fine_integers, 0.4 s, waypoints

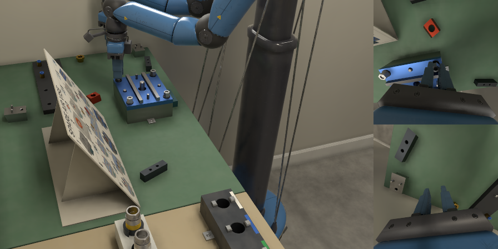R 293 -400 952, 0 0 -100, 87 50 0, 27. L 362 -169 955, 0 0 -100, -49 -87 0, 16. Base. Camera 829 1117 1711, -41 -71 -58, -88 47 4
29301,-39973,95242,-15686,-27219,-7,2729,36209,-16894,95496,-30360,8024,-15,1617,0,0,0

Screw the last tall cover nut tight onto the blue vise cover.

29349,-40008,95203,-15682,-27212,-9,2729,36248,-16932,95432,-30494,7491,-12,2718,7,3,1
